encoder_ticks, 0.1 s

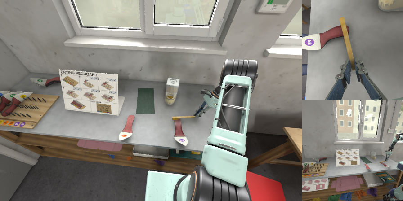R joints 16 67 -12 70 29 71 45, 520 -128 43, -24 41 -88, 97 13 -21, 13. Torso joints 410. Base. Head 6 49. Camera -2 143 763, 66 7 -75, 10 -99 0
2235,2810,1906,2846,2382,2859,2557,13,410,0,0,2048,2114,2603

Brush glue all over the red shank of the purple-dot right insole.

2252,2826,1900,2811,2375,2878,2553,9,410,0,0,2048,2112,2602
